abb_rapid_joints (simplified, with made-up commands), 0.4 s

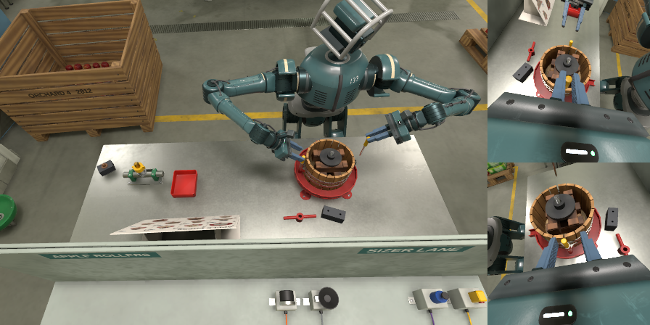R joints 117 74 -112 116 -39 59 -62, 387 -179 226, 2 78 -63, 100 0 2, 44. L joints 87 59 -65 118 127 -62 150, 377 78 300, -1 -82 -58, -100 0 1, 12. Torso joints 337. Base. Camera 1004 -373 1116, -55 -3 -84, 2 100 -5
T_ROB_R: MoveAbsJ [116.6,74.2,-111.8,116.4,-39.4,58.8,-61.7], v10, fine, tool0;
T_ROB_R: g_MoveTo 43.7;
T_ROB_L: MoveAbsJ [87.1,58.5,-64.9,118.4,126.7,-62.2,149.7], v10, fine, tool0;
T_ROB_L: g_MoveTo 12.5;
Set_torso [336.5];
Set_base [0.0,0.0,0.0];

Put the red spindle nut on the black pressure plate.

T_ROB_R: MoveAbsJ [114.8,59.1,-112.9,104.7,-49.5,63.2,-56.5], v200, fine, tool0;
T_ROB_R: g_MoveTo 54.5;
T_ROB_L: MoveAbsJ [87.5,59.0,-65.1,119.2,127.2,-61.9,150.1], v20, fine, tool0;
T_ROB_L: g_MoveTo 0.3;
Set_torso [337.6];
Set_base [-0.2,-0.2,0.0];
